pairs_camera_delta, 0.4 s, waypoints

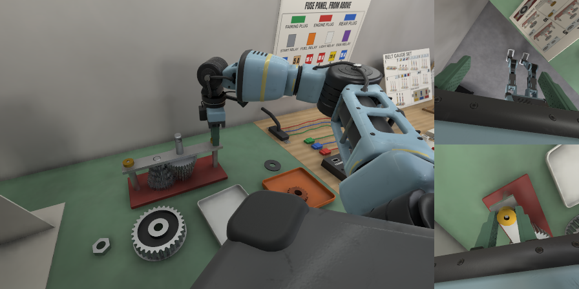R -7 -18 651, 1 81 59, 14 58 -80, 29. L -416 143 -27, 0 81 58, 59 -47 65, 110. Base. Head -54 36. Camera 498, 0 -81 -58

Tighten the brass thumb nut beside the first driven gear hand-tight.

R: position x=-2 y=+0 z=-1 rotation rx=+0.7 ry=+41.2 rz=+30.9 grip=-29 | L: position x=+0 y=+0 z=-1 | base forward=+0 left=+0 turn_left=+0.0 | head pan=+0.9 tilt=-0.1
